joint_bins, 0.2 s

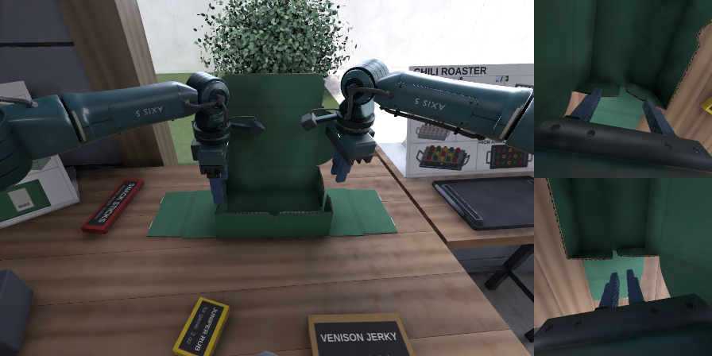R joints 97 29 -95 75 -88 84 -58, 574 -161 107, 11 1 -99, 96 24 11, 14. L joints 95 20 -97 69 -84 87 -40, 558 102 84, 0 0 -100, -100 -2 0, 73. Torso joints 368. Base. Camera 114 0 450, 79 0 -61, 0 -100 0

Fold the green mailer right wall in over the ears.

127 137 129 125 135 138 69 0 128 128 128 128 128 128 128 171 128 128 128 128
